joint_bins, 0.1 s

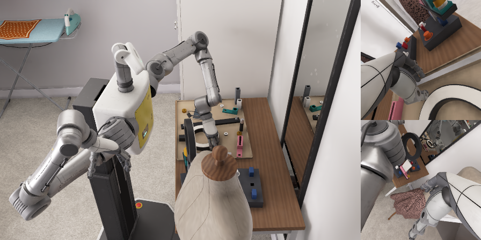R joints 125 147 -66 125 -47 113 158, 130 -426 571, -3 -23 -97, 76 63 -17, 104, tips 9 -10 133, 25 112 135, 7 113 135, -11 113 131. L joints 53 82 -95 126 -150 18 -153, 381 265 65, 14 5 -99, -47 88 -2, 31, tips 15 -28 134, 25 -77 135, 7 -74 135, -11 -43 71. Torso joints 796. Base. Camera 588 -1190 1515, -19 73 -65, 98 22 -4

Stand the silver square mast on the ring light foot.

128 128 128 128 128 128 128 255 128 128 128 128 128 128 128 128 128 128 128 128 134 124 123 129 128 128 120 56 128 129 128 128 128 128 128 128 128 128 128 128 128 128 128 128
